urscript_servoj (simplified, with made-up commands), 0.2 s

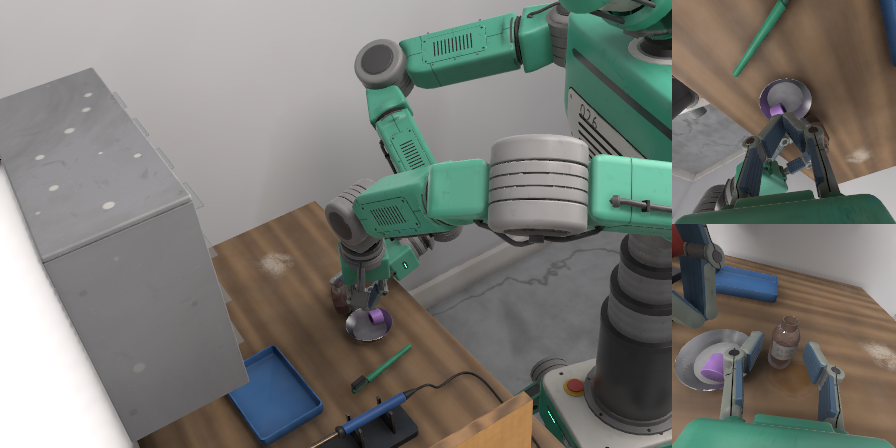R joints 80 30 63 119 -10 75 109, 541 -85 797, 91 24 -32, 26 -97 0, 50. L joints 115 2 50 86 129 49 144, 516 -10 834, 0 -17 -99, 99 -11 2, 0. Torso joints 229. Camera 651 868 1695, -9 -78 -61, -97 22 -13
right: servoj([1.3991, 0.5166, 1.1050, 2.0731, -0.1740, 1.3125, 1.9054])
right: rq_move(146)
left: servoj([2.0109, 0.0365, 0.8662, 1.4930, 2.2548, 0.8497, 2.5157])
left: rq_move(255)
set_torso([0.229])

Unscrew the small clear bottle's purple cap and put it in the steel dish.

right: servoj([1.4571, 0.5564, 1.1240, 2.2078, -0.0216, 1.3581, 1.8471])
right: rq_move(137)
left: servoj([2.0959, 0.0763, 0.8455, 1.6245, 2.1920, 0.7162, 2.5913])
left: rq_move(191)
